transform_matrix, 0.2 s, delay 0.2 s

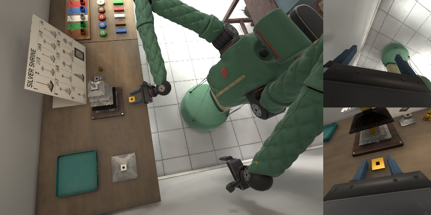R 746 -110 30, 86 -19 -47, -22 -98 0, 54. L 440 455 130, 0 0 -100, 0 -100 0, 110. Base. Camera 772 230 880, -19 -25 -95, -92 38 9
right matrix: 0.458 -0.221 0.861 0.746 -0.106 -0.975 -0.194 -0.110 0.883 -0.003 -0.470 0.030; gripper: 0.054
left matrix: 1.000 -0.001 -0.002 0.440 -0.001 -1.000 0.002 0.455 -0.002 -0.002 -1.000 0.130; gripper: 0.110
base: 0.000 0.000 0.000

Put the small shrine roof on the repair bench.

right matrix: 0.458 -0.222 0.861 0.757 -0.107 -0.975 -0.194 -0.112 0.883 -0.004 -0.470 0.117
left matrix: 1.000 -0.001 -0.002 0.439 -0.001 -1.000 0.002 0.455 -0.002 -0.002 -1.000 0.131
